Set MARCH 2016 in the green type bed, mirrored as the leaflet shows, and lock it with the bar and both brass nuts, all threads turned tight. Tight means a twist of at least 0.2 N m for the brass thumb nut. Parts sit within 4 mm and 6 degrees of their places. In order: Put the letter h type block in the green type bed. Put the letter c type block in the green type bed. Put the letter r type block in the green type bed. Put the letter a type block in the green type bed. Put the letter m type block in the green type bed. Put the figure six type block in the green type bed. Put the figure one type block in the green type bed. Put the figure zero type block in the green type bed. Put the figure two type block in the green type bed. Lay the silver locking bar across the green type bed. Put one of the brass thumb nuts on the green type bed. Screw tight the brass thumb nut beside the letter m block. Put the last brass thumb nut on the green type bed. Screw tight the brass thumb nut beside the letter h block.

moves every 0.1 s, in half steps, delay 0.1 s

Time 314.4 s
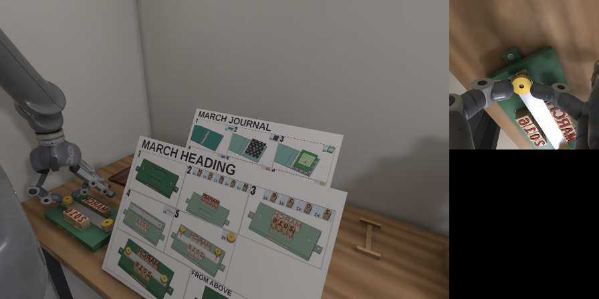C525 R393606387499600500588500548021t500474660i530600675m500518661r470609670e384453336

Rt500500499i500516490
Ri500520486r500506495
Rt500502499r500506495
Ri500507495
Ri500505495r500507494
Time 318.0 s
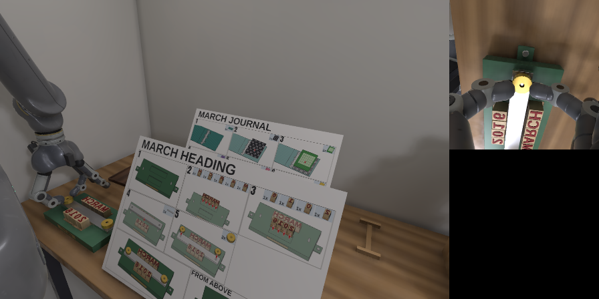C525 R393606387499600500547500589017t500476659i530604672m500516661r470602674e390451340

R500500500500548500500i500495502
R500500500500548500500i500496502
R501502498500546500500
R501502498500540500500
R501502498501532498500
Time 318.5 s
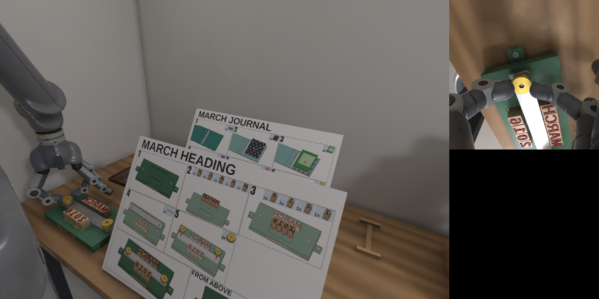C525 R393606387499600500579501562018t500476659i530596676m500517661r470602674e386452338

R500502500501522498500
hold
R501500498500504500500
hold
hold
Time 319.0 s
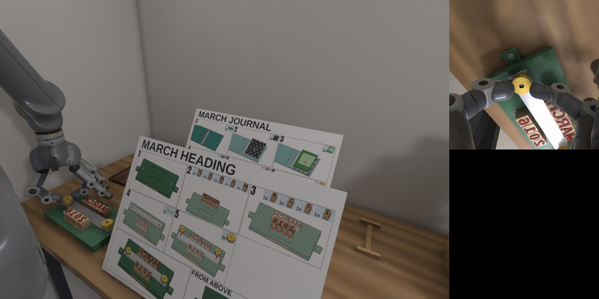C525 R393606387500600500588500548018t500476659i530596676m500517661r470602674e383453336

Rt500509496m500487493r500503498
Rt500499500m500499500r500501500
Rt500498500m500501500
Rt500497500m500503500r500501499
R500500500t500496500m500505500
Rt500498499i500512494m500506499r500510494
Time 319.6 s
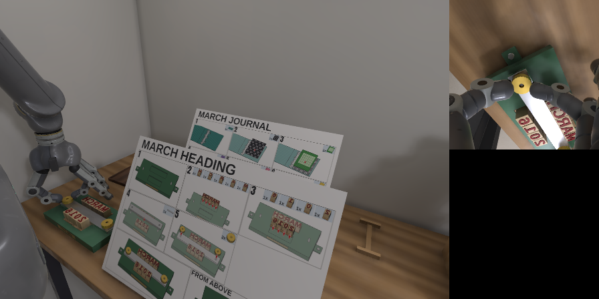C525 R393606387500600500588500548020t500474659i530596676m500518661r470602674e383453336

Rt500500499i500517490r500515490
R500500500t500502499i500516490
Ri500515490
Ri500513490r500505496
Ri500509492r500505496
